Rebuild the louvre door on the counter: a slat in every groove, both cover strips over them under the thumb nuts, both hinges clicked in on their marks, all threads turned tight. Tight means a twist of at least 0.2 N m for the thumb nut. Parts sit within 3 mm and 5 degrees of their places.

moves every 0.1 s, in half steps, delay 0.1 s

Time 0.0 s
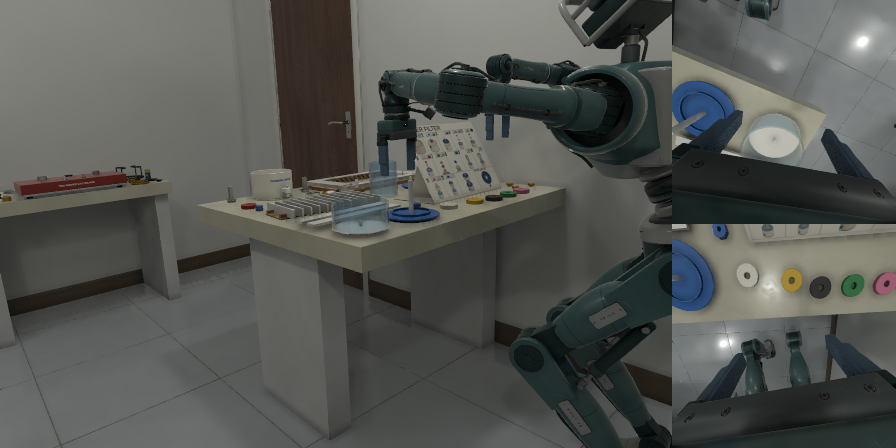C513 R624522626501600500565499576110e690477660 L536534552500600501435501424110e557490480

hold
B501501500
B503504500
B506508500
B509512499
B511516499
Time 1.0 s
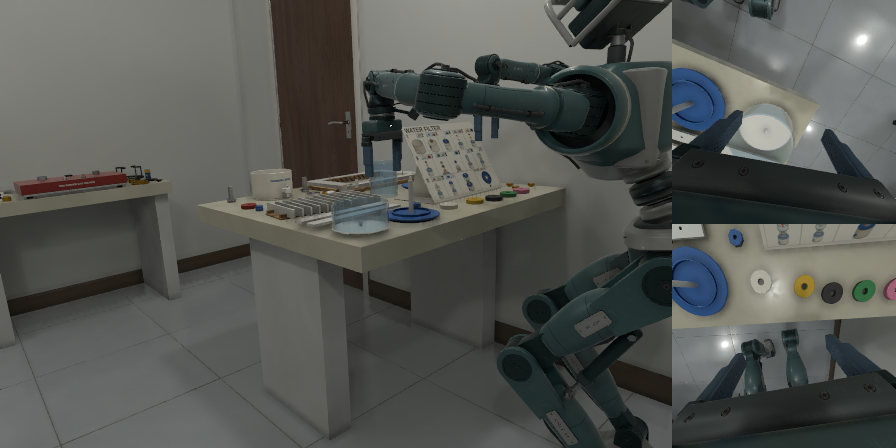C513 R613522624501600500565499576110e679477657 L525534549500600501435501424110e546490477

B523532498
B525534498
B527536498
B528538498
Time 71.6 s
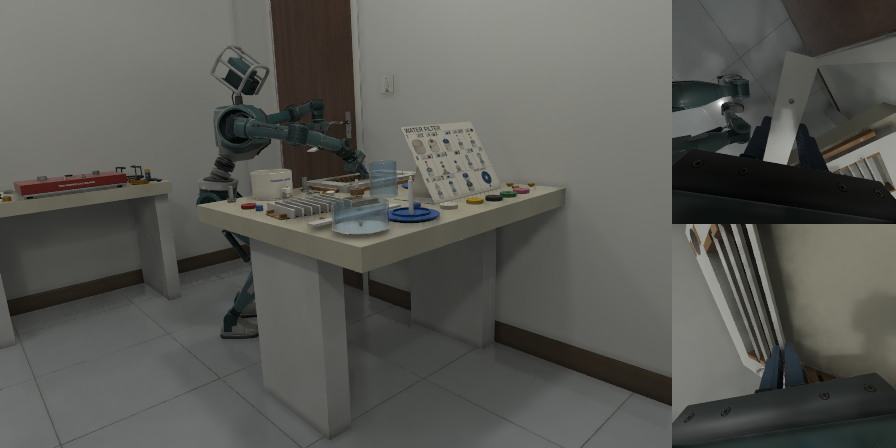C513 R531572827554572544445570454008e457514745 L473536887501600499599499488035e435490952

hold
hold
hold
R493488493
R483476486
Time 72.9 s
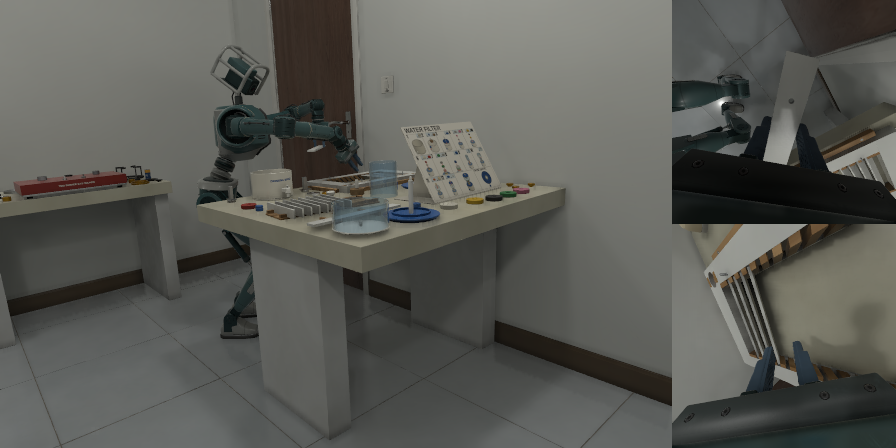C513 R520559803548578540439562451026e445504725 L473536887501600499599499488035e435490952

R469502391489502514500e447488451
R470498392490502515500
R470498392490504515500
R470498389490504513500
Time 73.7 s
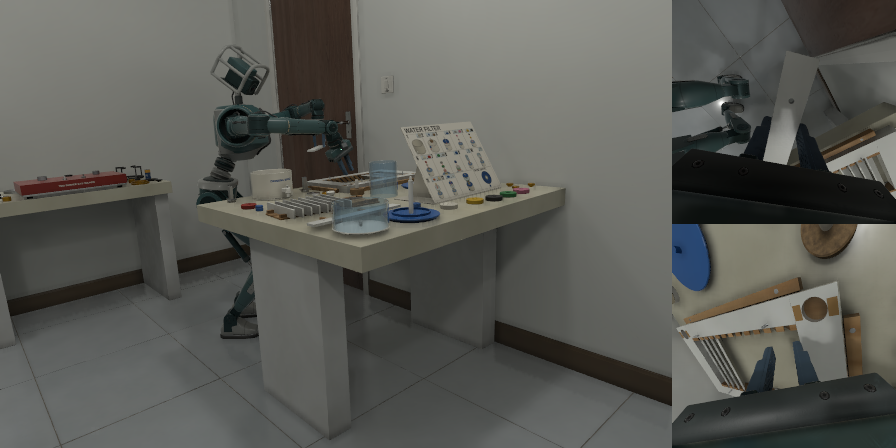C513 R507558758532591526427541446026e423501709 L473536887501600499599499488035e435490952

R469498391489504514500
R470496392489502514500
R469496391489502514500
R469496391490502515500e479492493 Le499500501
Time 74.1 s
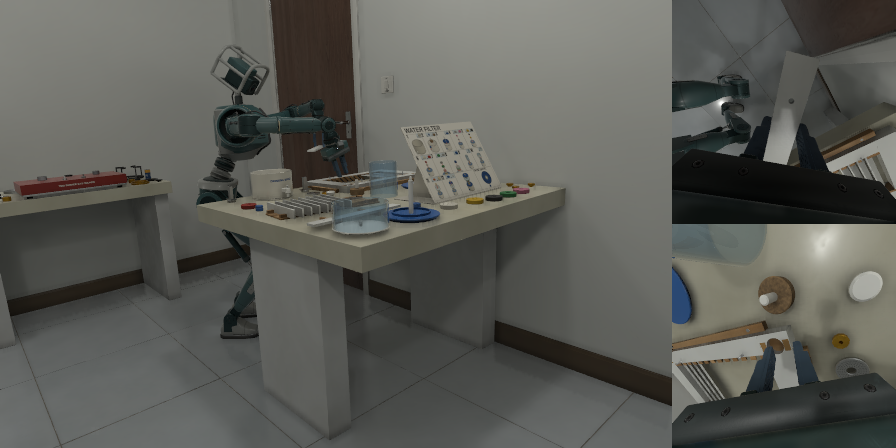C513 R500558735523596518422529445026e415501705 L473536887501600499599499488035e435490952

R469498391490504515500e483494494
R469498391490504513500e487498496
R467498392489502514500e493498499
R469496391489502514500e500496500
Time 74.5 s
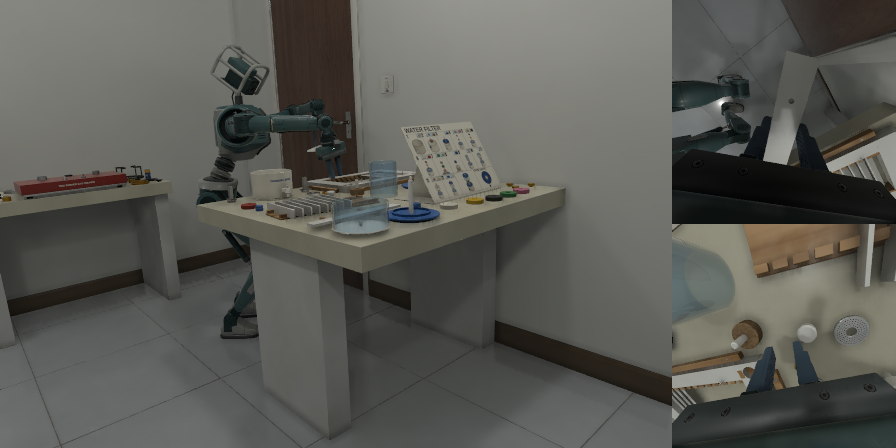C513 R494557712513598511418517445026e411500704 L473536887501600499599499488035e435490952

R470496392489502514500
R469500394489504514500
R473512409491502511500
R480522430491502508500
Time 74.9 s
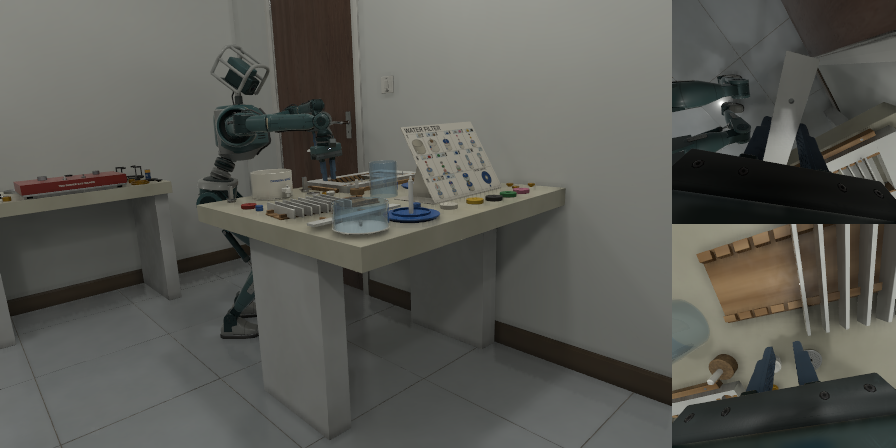C513 R487556689503600504416505446026e412500704 L473536887501600499599499488035e435490952

R489528457
R496528482
R500520497499500501500
R500510500
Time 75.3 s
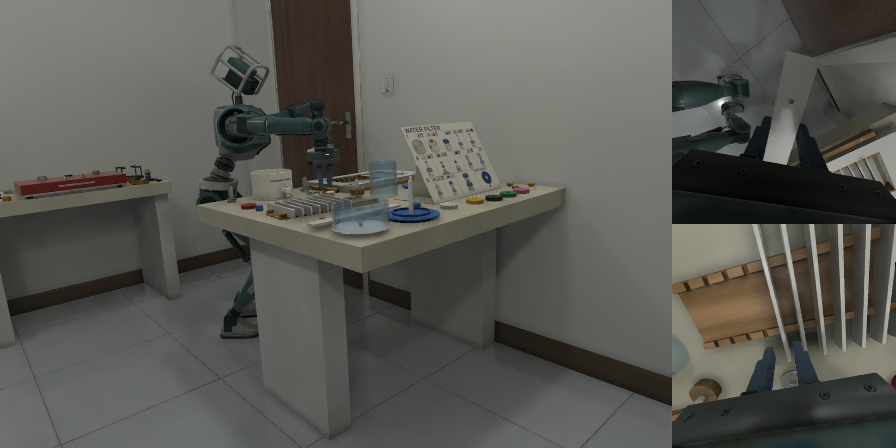C513 R484561679499600500416500446026e414501705 L473536887501600499599499488035e435490952

R501502501500500500500
R500500500
hold
hold
hold
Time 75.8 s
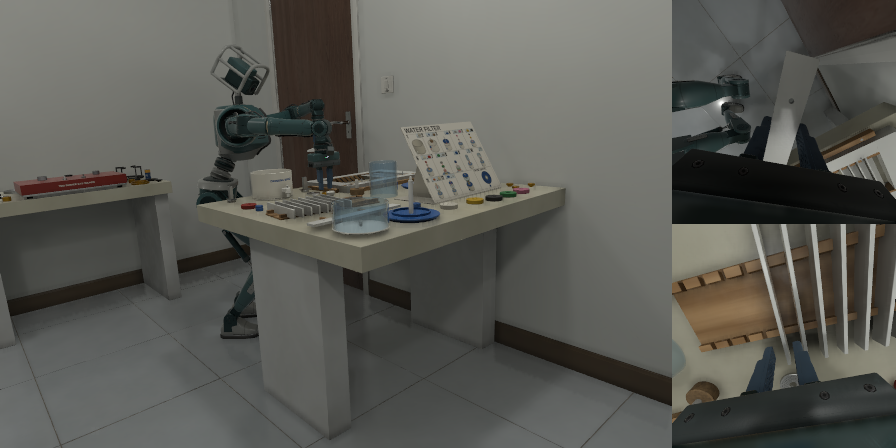C513 R484563679499600500416499446026e415501705 L473536887501600499599499488035e435490952

R500510500500500500495
R500520500
R500530500
R499532499
R499528499
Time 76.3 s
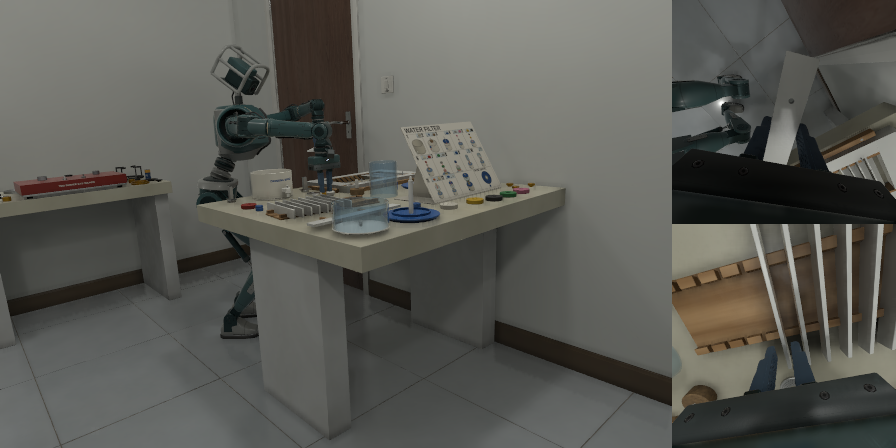C513 R484566679499600500416499446021e415502705 L473536887501600499599499488035e435490952

R500518500
R500510500
R500504500
hold
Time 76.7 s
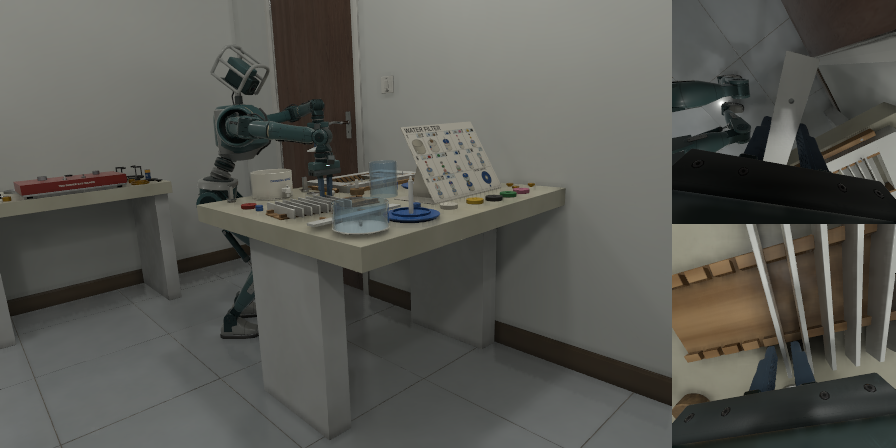C513 R484570679499600500416499446021e415503705 L473536887501600499599499488035e435490952

R500500500497500500479
hold
R500500500500500500500
hold
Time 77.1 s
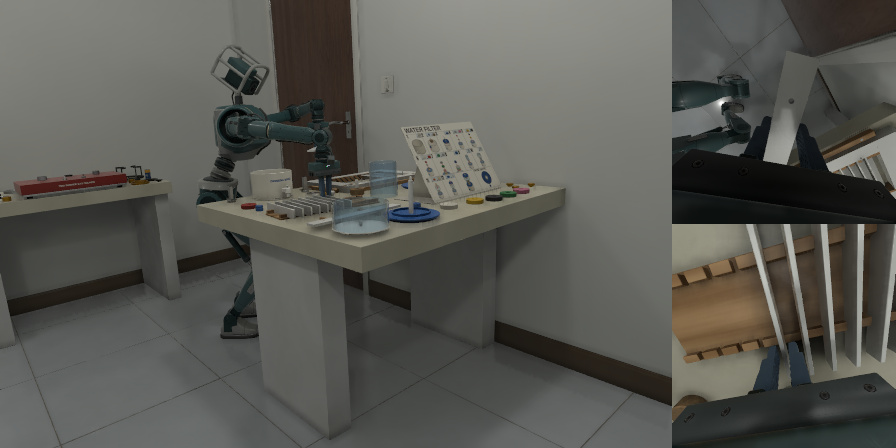C513 R484571679499600499416498446010e415503705 L473536887501600499599499488035e435490952

hold
hold
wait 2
R500484500
R500466503
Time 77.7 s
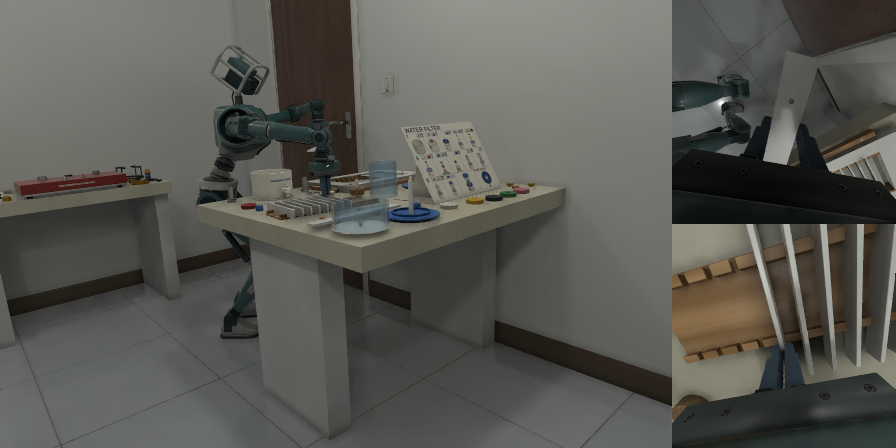C513 R484570679499600499416499446005e415503705 L473536887501600499599499488035e435490952

R500446514501500499500
R500438534504500496500
R501446569506498492500
R500462598507498487500
